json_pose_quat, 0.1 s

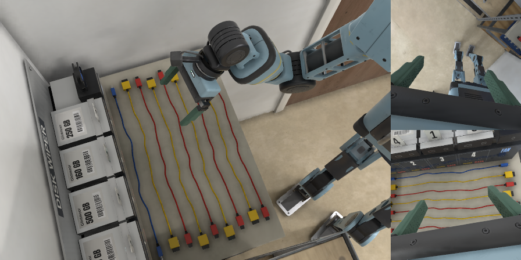R 378 -496 198, 59 -18 -79, -28 -96 1, 110. L 292 199 385, 0 0 -100, 0 -100 0, 110. Camera 599 -167 1030, -23 -27 -93, -75 66 0
{"right": {"position": [0.378, -0.496, 0.198], "rotation": [0.051, 0.936, -0.131, 0.324], "gripper": 0.110}, "left": {"position": [0.292, 0.199, 0.385], "rotation": [0.002, 1.000, 0.000, 0.001], "gripper": 0.110}}

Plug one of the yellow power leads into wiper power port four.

{"right": {"position": [0.373, -0.502, 0.196], "rotation": [0.050, 0.935, -0.136, 0.324]}, "left": {"position": [0.293, 0.199, 0.385], "rotation": [0.002, 1.000, 0.000, 0.000]}}
